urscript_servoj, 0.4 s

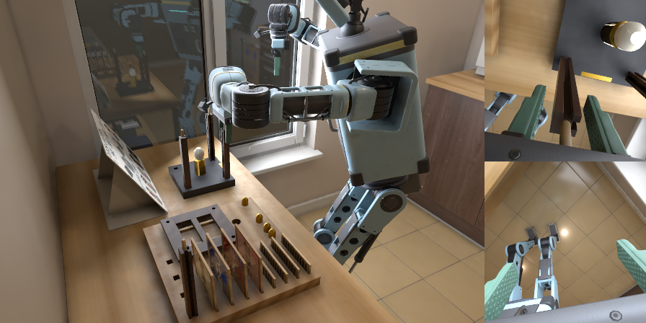R joints 114 67 -66 135 -66 109 -106, 300 -279 347, 0 0 -100, 0 -100 0, 110. L joints 109 24 -94 98 91 -87 105, 468 75 199, 1 0 -100, 52 -86 0, 44. Torso joints 475. Base. Camera 278 1229 757, 10 -87 -49, -99 -11 -1
servoj([1.9849, 1.1625, -1.1499, 2.3646, -1.1468, 1.8949, -1.8582]) # right
rq_move(0) # right
servoj([1.9029, 0.4223, -1.6358, 1.7140, 1.5846, -1.5149, 1.8346]) # left
rq_move(154) # left
set_torso([0.475])
set_base([0.000, 0.000, 0.0000])

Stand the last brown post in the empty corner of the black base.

servoj([1.9697, 0.4223, -1.5750, 1.6924, 1.6572, -1.5951, 1.8147]) # left
